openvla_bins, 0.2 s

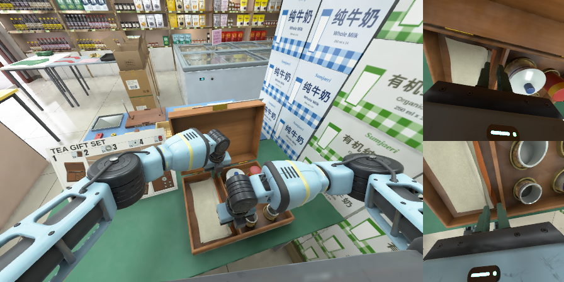R 75 288 504, -1 74 67, 97 -17 19, 16. L 20 155 650, -1 74 67, 97 -17 19, 16. Base. Head -6 42. Camera 632, 0 -74 -67

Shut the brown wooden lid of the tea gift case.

128 128 128 128 128 128 38 124 126 124 128 131 130 38 128 128 128 128 128
